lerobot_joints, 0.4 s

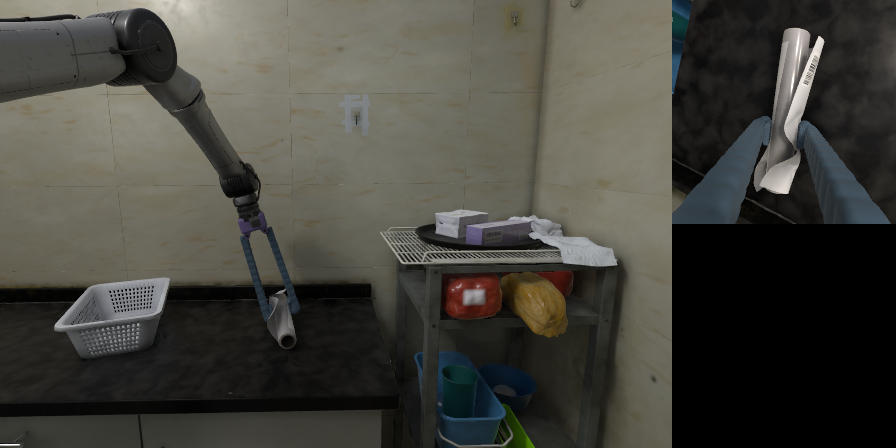R joints 61 65 67 -19 43 165, 399 -866 40, -14 -22 -97, 53 81 -26, 47. Torso joints 208. Camera -461 -223 489, 69 -71 -17, -72 -69 -1
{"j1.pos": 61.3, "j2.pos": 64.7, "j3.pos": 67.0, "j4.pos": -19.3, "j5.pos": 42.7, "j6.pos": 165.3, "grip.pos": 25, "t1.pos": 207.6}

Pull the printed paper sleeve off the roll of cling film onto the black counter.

{"j1.pos": 61.3, "j2.pos": 64.5, "j3.pos": 67.0, "j4.pos": -19.4, "j5.pos": 42.9, "j6.pos": 165.4, "grip.pos": 22, "t1.pos": 207.6}
